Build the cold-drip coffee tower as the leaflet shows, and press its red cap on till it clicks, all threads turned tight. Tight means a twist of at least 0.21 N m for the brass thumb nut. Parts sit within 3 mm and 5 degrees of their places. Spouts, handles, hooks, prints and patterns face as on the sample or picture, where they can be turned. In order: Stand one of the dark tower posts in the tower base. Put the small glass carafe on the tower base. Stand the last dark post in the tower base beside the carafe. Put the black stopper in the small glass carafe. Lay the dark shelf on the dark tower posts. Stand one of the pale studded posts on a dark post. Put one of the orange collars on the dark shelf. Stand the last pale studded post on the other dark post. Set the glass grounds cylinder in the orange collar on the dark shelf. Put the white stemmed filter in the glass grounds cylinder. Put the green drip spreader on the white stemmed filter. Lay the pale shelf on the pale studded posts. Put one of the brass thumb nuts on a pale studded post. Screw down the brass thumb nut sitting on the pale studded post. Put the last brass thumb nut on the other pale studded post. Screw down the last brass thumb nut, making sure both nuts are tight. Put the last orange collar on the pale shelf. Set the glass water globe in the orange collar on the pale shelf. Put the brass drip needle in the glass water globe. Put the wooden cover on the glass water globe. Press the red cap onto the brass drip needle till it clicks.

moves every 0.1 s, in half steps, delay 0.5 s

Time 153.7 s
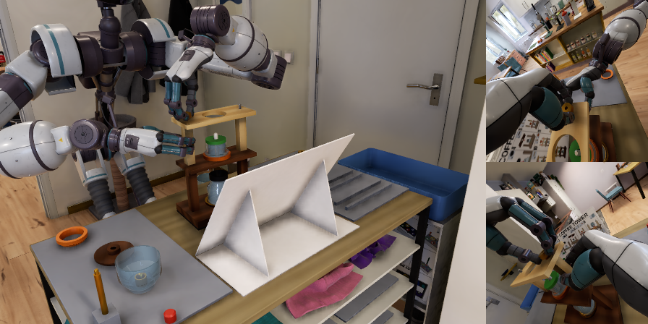C521 R458582502579526555557499418018t521539653i528577654m506577654e287590493 L459561504500600499552501585019t523462652i534423654m508422653e520556616

L500500494500584500500t500501500i501500500m499500500
L498500496502514500500i500499500m500499500
L500498500502442500500t499500500
L502498506500406500500t499500500i499499500m500499500e538494572
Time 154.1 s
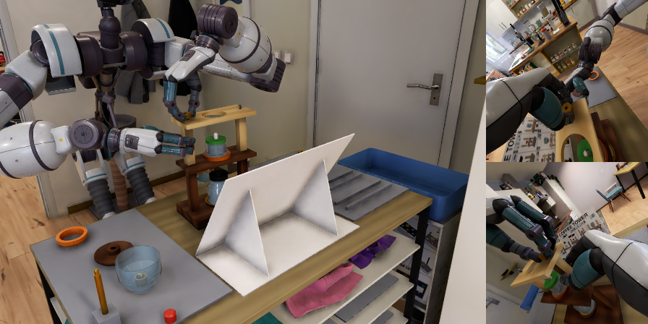C521 R458582502579526555557499418018t521539653i528577654m506577654e287590493 L459561504501600499574500567019t523462652i534422654m508422653e518557612

Rt504535486m499492497 L502498506498400500500t500503500i499497500m500497500
L500500502498402500500t500504500i500497500
L496502498498404500500t500503500i500497500e514502534
R500504498 L496500498498404500500i500499500m500498500e502512508
